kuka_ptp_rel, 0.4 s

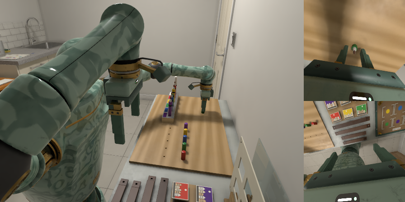R joints 157 40 -87 107 -96 140 -157, 378 -164 341, 0 0 -100, 0 -100 0, 110. L joints 120 58 -111 57 134 -103 31, 601 531 48, 0 -1 -100, -1 100 -1, 38. Torso joints 164. Base. Camera 512 -542 590, -18 88 -43, 98 20 -1

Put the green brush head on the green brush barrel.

L: PTP_REL {A1 -2.15, A2 -0.03, A3 0.37, A4 -0.12, A5 -1.22, A6 2.47, A7 -1.18}
